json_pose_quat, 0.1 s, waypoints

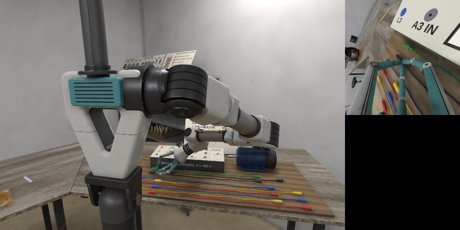R 503 52 930, -5 78 -63, 4 -63 -78, 2, tips 0 -8 200, 6 2 201, -7 2 201. Base. Camera -462 -307 1461, 94 26 -21, 26 -97 -3
{"arm": {"position": [0.503, 0.052, 0.930], "rotation": [0.431, -0.902, -0.029, 0.014], "gripper": 0.002, "thumb": [0.000, -0.008, 0.200], "index": [0.006, 0.002, 0.201], "middle": [-0.007, 0.002, 0.201]}, "base": [0.000, 0.000, 0.000]}

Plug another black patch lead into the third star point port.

{"arm": {"position": [0.503, 0.051, 0.980], "gripper": 0.000, "thumb": [0.000, 0.000, 0.197], "index": [-0.007, -0.004, 0.195], "middle": [0.006, -0.004, 0.195]}, "base": [0.000, -0.001, 0.000]}
